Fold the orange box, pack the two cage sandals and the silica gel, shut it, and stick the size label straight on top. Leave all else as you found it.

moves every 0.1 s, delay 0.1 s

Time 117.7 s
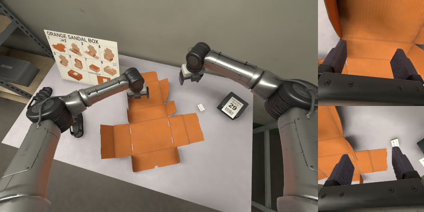C568 R536655345500600499594500533082e593591290 L471676330500600500599500511093e406611284 E500569

R495522500501463500500e493506501 L506509454500497500500
R494523499500463500500e491508501 L506509454499497499500
R495523499500464500500 L506509454499497499500
R495523500500464500500 L505512458500497500500e493510489
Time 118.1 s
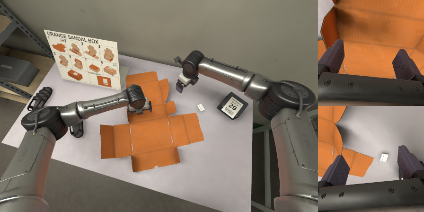C568 R533664345500600500563500577094e589594291 L473680310500600500599500515094e400616277 E500569

R495523499500463500500 L506517463500498500500
R494522500500463500500 L504527477
R495523500500463500500 L502536490499499500500
R495523499500463500500 L500535497
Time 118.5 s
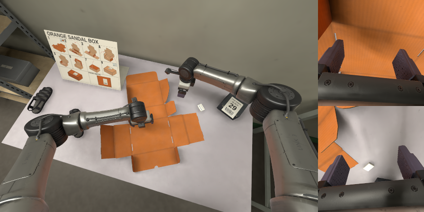C568 R531673345500600499520500598094e586598291 L475689299500600500598500517094e400620274 E500569

R495523499501465500500e489508501 L500527499
R493525499501472500500e487509500 L500519500
R492526499500481500500e484512499 L500513501
R493523499500491500500 L500511501
